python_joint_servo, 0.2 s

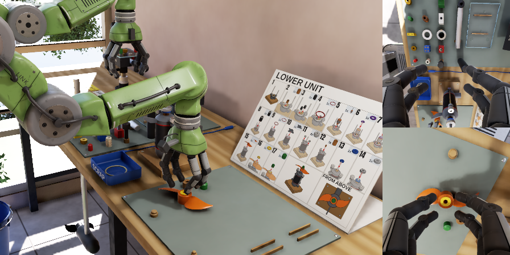R joints -3 4 20 76 137 124 30, 501 -176 53, 0 1 -100, -33 94 1, 30, tips 18 -23 146, 18 23 147, -18 23 146, -18 -23 146. L joints 5 2 63 49 119 149 -66, 549 239 224, 0 0 -100, 100 0 0, 65, tips 19 41 146, 18 -41 147, -18 -41 147, -18 41 147. Torso joints 817. Base. Camera 20 -906 555, 52 77 -38, 84 -55 4
right.servo_j([-0.045, 0.075, 0.341, 1.325, 2.396, 2.167, 0.524])
right.gripper.move(0.030)
right.move_thumb(0.018, -0.023, 0.146)
right.move_index(0.018, 0.023, 0.147)
right.move_middle(-0.018, 0.023, 0.146)
right.move_ring(-0.018, -0.023, 0.146)
left.servo_j([0.090, 0.032, 1.093, 0.855, 2.080, 2.599, -1.151])
left.gripper.move(0.065)
left.move_thumb(0.019, 0.041, 0.146)
left.move_index(0.018, -0.041, 0.147)
left.move_middle(-0.018, -0.041, 0.147)
left.move_ring(-0.018, 0.041, 0.147)
torso.move(0.817)
base.move(0.000, 0.000, 0.000)

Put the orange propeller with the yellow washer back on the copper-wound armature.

right.servo_j([-0.049, 0.072, 0.336, 1.329, 2.396, 2.152, 0.543])
right.move_thumb(0.017, -0.023, 0.147)
right.move_index(0.018, 0.024, 0.147)
right.move_ring(-0.018, -0.023, 0.147)
left.servo_j([0.089, 0.030, 1.094, 0.856, 2.079, 2.600, -1.151])
left.move_middle(-0.018, -0.042, 0.147)
